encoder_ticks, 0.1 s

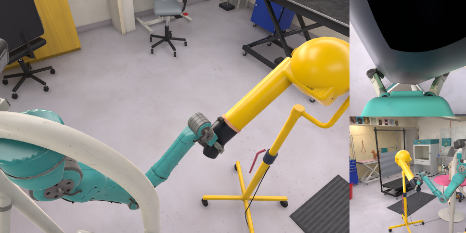R joints 44 22 113 -4 -109 -11, 740 -436 907, 28 -35 -89, -58 -80 13, 90. Camera 62 -362 1819, 66 12 -74, 20 -98 3
2543,2303,3334,2008,810,1921,90

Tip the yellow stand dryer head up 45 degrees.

2546,2305,3333,2015,809,1927,96
